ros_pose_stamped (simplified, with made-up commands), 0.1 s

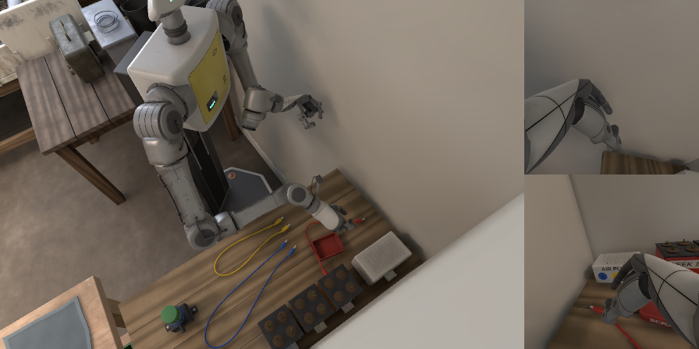R 649 -177 937, 55 44 -71, 70 -71 9, 10, tips 17 31 122, 19 68 122, 7 47 79, -11 43 70. L 464 56 1145, 77 -28 -57, -34 -94 0, 13, tips 16 -30 122, 18 -71 123, 7 -47 80, -11 -43 71. Base. Camera 580 -657 2023, -23 45 -86, 94 32 -9
right_pose: {position: {x: 0.6494, y: -0.1769, z: 0.9370}, orientation: {x: -0.850, y: -0.364, z: -0.366, w: 0.104}}
right_gripper: {position: 0.0098}
right_thumb: {thumb_x: 0.0166, thumb_y: 0.0314, thumb_z: 0.1215}
right_index: {index_x: 0.0186, index_y: 0.0680, index_z: 0.1223}
right_middle: {middle_x: 0.0068, middle_y: 0.0467, middle_z: 0.0786}
right_ring: {ring_x: -0.0107, ring_y: 0.0434, ring_z: 0.0702}
left_pose: {position: {x: 0.4642, y: 0.0555, z: 1.1446}, orientation: {x: 0.874, y: -0.155, z: 0.454, w: 0.079}}
left_gripper: {position: 0.0130}
left_thumb: {thumb_x: 0.0163, thumb_y: -0.0299, thumb_z: 0.1221}
left_index: {index_x: 0.0177, index_y: -0.0713, index_z: 0.1233}
left_middle: {middle_x: 0.0071, middle_y: -0.0470, middle_z: 0.0800}
left_ring: {ring_x: -0.0109, ring_y: -0.0435, ring_z: 0.0710}
base: {forward: 0.0000, left: 0.0000, turn_left: 0.000}

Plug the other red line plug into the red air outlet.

right_pose: {position: {x: 0.6613, y: -0.1694, z: 0.9066}, orientation: {x: -0.896, y: -0.338, z: -0.276, w: 0.079}}
right_gripper: {position: 0.0132}
right_thumb: {thumb_x: 0.0161, thumb_y: 0.0299, thumb_z: 0.1220}
right_index: {index_x: 0.0179, index_y: 0.0718, index_z: 0.1234}
right_middle: {middle_x: 0.0068, middle_y: 0.0468, middle_z: 0.0806}
right_ring: {ring_x: -0.0107, ring_y: 0.0434, ring_z: 0.0720}
left_pose: {position: {x: 0.4646, y: 0.0555, z: 1.1447}, orientation: {x: 0.873, y: -0.155, z: 0.455, w: 0.080}}
left_gripper: {position: 0.0127}
left_thumb: {thumb_x: 0.0164, thumb_y: -0.0298, thumb_z: 0.1221}
left_index: {index_x: 0.0177, index_y: -0.0706, index_z: 0.1229}
left_middle: {middle_x: 0.0070, middle_y: -0.0471, middle_z: 0.0802}
left_ring: {ring_x: -0.0109, ring_y: -0.0435, ring_z: 0.0711}
